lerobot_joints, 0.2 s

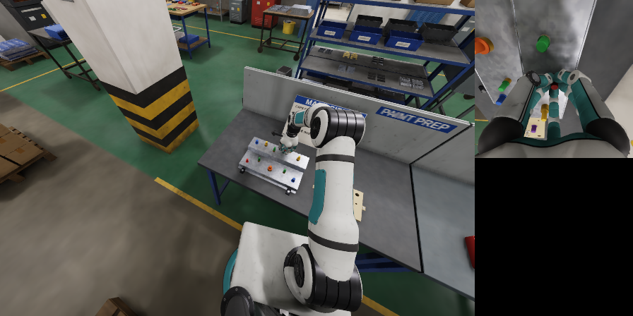R joints -6 52 79 -1 49 70, 689 61 89, 0 -1 -100, 44 -90 1, 7, tips 0 -10 146, 11 -4 146, 8 10 146, -7 10 146, -11 -3 147. Torso joints 789. Base. Camera 12 205 866, 57 14 -81, 24 -97 0
{"j1.pos": -5.7, "j2.pos": 52.4, "j3.pos": 79.2, "j4.pos": -0.7, "j5.pos": 48.5, "j6.pos": 69.8, "grip.pos": 5, "thumb_x.pos": 0.0, "thumb_y.pos": -10.0, "thumb_z.pos": 146.4, "index_x.pos": 10.9, "index_y.pos": -3.8, "index_z.pos": 146.1, "middle_x.pos": 7.6, "middle_y.pos": 9.7, "middle_z.pos": 146.3, "ring_x.pos": -7.3, "ring_y.pos": 10.0, "ring_z.pos": 145.8, "little_x.pos": -10.6, "little_y.pos": -2.8, "little_z.pos": 146.9, "t1.pos": 789.1, "forward.pos": 0.0, "left.pos": 0.0, "turn_left.pos": 0.0}

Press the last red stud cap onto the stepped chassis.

{"j1.pos": -5.7, "j2.pos": 53.2, "j3.pos": 78.7, "j4.pos": -0.7, "j5.pos": 48.4, "j6.pos": 69.8, "grip.pos": 0, "thumb_x.pos": 0.0, "thumb_y.pos": -1.0, "thumb_z.pos": 141.2, "index_x.pos": -2.2, "index_y.pos": 0.8, "index_z.pos": 137.8, "middle_x.pos": -2.0, "middle_y.pos": -2.7, "middle_z.pos": 136.8, "ring_x.pos": 0.1, "ring_y.pos": 0.6, "ring_z.pos": 139.1, "little_x.pos": 5.1, "little_y.pos": 1.9, "little_z.pos": 137.3, "t1.pos": 788.4, "forward.pos": 0.0, "left.pos": 0.0, "turn_left.pos": 0.0}
